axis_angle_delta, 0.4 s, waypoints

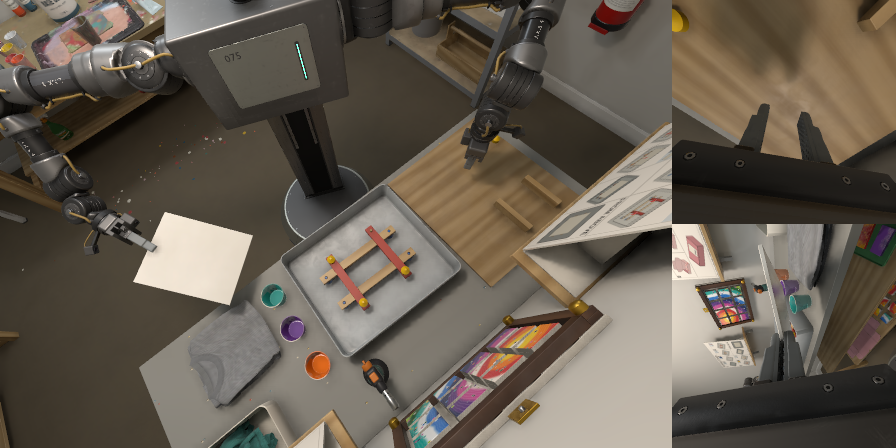R 384 -450 200, 63 71 -31, -14 -29 -95, 3. L 314 491 90, 0 -1 -100, 82 -57 0, 36. Base. Camera 757 89 915, -39 -4 -92, 22 97 -14

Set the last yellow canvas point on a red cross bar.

right position: 0.0 0.0 0.0; rotation: 0.91 -0.40 -0.08 0.2; gripper: 0.0
left position: -8.8 14.2 -2.2; rotation: 0.04 0.01 1.00 9.5
